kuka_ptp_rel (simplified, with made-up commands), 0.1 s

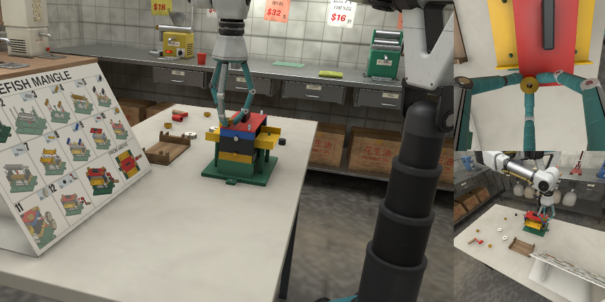R joints 100 42 -111 99 -84 75 123, 493 -140 153, -2 0 -100, -37 93 1, 21, tips 0 -17 198, 14 9 199, -15 9 199. Torso joints 454. Base. Camera 823 756 413, -33 -88 -34, -94 33 6

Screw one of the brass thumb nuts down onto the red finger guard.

PTP_REL {A1 0.14, A2 0.14, A3 -0.19, A4 0.13, A5 0.07, A6 -0.34, A7 11.79}
GRIP(6.6)
